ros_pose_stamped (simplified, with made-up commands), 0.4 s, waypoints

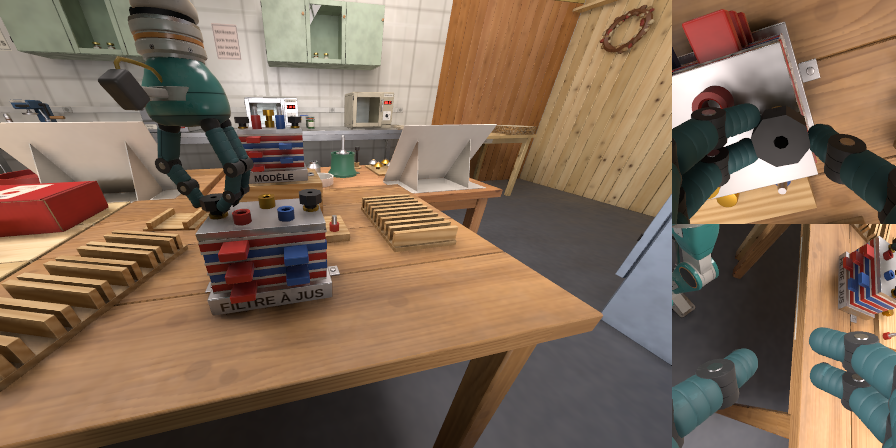R 296 -224 281, -10 73 -68, 55 61 57, 30, tips 0 -24 145, 12 23 147, -12 23 146. L 362 319 152, 0 -1 -100, -34 94 -1, 26, tips 0 22 146, 12 -22 147, -12 -22 147. Base. Head 28 27. Camera 189 43 253, 79 42 -45, 47 -88 0
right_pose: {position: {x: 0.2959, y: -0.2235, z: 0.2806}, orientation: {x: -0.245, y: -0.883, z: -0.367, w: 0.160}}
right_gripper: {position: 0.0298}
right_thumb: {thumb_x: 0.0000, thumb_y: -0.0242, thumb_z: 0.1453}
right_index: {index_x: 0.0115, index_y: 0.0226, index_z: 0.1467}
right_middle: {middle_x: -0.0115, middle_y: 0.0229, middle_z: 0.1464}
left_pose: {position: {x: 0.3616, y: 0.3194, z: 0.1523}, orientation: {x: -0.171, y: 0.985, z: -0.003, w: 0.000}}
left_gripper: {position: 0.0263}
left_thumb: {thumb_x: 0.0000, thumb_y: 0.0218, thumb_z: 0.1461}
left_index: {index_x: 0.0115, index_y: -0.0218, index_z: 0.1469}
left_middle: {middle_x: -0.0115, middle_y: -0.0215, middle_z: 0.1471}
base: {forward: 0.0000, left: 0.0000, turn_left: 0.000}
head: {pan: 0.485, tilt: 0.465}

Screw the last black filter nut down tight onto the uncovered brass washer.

right_pose: {position: {x: 0.2962, y: -0.2233, z: 0.2808}, orientation: {x: -0.245, y: -0.883, z: -0.367, w: 0.160}}
right_gripper: {position: 0.0300}
right_thumb: {thumb_x: 0.0000, thumb_y: -0.0237, thumb_z: 0.1453}
right_index: {index_x: 0.0115, index_y: 0.0227, index_z: 0.1467}
right_middle: {middle_x: -0.0115, middle_y: 0.0229, middle_z: 0.1463}
left_pose: {position: {x: 0.3617, y: 0.3192, z: 0.1521}, orientation: {x: -0.116, y: 0.993, z: -0.002, w: 0.000}}
left_gripper: {position: 0.0078}
left_thumb: {thumb_x: 0.0000, thumb_y: 0.0007, thumb_z: 0.1366}
left_index: {index_x: 0.0115, index_y: -0.0055, index_z: 0.1411}
left_middle: {middle_x: -0.0115, middle_y: -0.0058, middle_z: 0.1412}
head: {pan: 0.483, tilt: 0.463}
